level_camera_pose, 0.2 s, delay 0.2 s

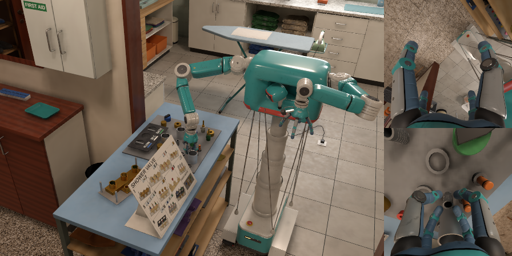R 20 1307 1734, -1 100 0, 77 1 -64, 32, tips 0 -23 123, 23 0 123, 0 22 123, -23 0 123. L 508 957 1453, 0 100 0, -90 0 43, 126, tips 0 73 123, 73 0 123, 0 -73 123, -73 0 123. Base. Camera 1348, 1 55 83, 100 -2 0
R505827684499600500577501436032t500500500i500500500m500500500r500500500 L627739613500600500410500543126t500500500i500500500m500500500r500500500 B500500500

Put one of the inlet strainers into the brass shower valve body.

R505827684499600500577501436013t500510500i491500500m500490500r509500500
